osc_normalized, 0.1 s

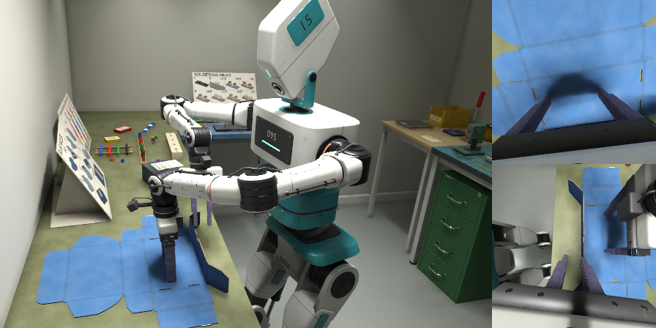R 339 -49 910, 5 28 -96, 94 -33 -4, 31. L 471 20 835, -5 1 -100, -22 -98 0, 119. Base. Camera 819 1014 1564, -47 -80 -36, -87 48 6

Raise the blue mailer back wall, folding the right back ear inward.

[0.020, -0.054, 0.049, 0.017, 0.019, -0.097, 0.06, -0.001, 0.000, 0.000, -0.007, -0.021, 0.000, -0.87, 0.000, 0.000, 0.000]
